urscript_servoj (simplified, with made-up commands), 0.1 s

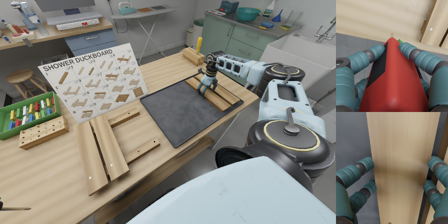R joints 71 72 -84 64 -90 77 -98, 466 -559 25, 0 0 -100, 0 -100 0, 63, tips 18 -28 130, 19 51 131, -19 51 131, -19 -28 131. L joints 106 79 -78 132 -69 108 -22, 328 278 262, 0 0 -100, 20 -98 0, 15, tips 22 15 129, 19 -16 130, -19 -15 129, -19 18 130. Torso joints 742. Base. Head -34 52. Camera 116 -43 555, 52 -35 -78, -56 -83 0
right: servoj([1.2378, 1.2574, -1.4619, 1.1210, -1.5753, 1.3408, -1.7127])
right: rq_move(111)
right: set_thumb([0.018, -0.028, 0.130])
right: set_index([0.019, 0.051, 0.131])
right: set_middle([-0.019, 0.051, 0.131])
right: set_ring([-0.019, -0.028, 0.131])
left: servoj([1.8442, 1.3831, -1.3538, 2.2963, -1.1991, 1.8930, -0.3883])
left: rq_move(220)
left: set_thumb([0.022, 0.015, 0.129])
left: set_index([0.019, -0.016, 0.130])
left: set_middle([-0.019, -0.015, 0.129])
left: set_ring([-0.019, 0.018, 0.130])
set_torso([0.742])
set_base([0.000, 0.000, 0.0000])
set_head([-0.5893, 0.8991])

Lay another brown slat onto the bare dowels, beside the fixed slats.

right: servoj([1.2385, 1.2616, -1.4606, 1.1307, -1.5743, 1.3415, -1.7069])
right: rq_move(145)
right: set_thumb([0.018, -0.003, 0.121])
right: set_index([0.019, 0.004, 0.124])
right: set_middle([-0.019, 0.004, 0.124])
right: set_ring([-0.019, 0.011, 0.112])
left: servoj([1.8459, 1.3834, -1.3522, 2.2961, -1.1968, 1.8947, -0.3880])
left: rq_move(254)
left: set_thumb([0.019, -0.015, 0.110])
left: set_index([0.017, 0.027, 0.098])
left: set_middle([-0.020, 0.028, 0.090])
left: set_ring([-0.021, -0.027, 0.098])
